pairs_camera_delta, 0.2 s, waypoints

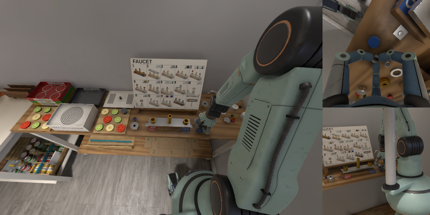R 269 126 730, 0 57 82, -8 -82 57, 14, tips 0 -16 132, 13 7 132, -13 7 132. Base. Camera 689, 0 -57 -82

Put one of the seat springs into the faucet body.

position x=-1 y=-1 z=-2 grip=-14 thumb thumb_x=+0 thumb_y=+2 thumb_z=-1 index index_x=-4 index_y=-3 index_z=-2 middle middle_x=+5 middle_y=-2 middle_z=-3 | base forward=+0 left=+0 turn_left=+0.0
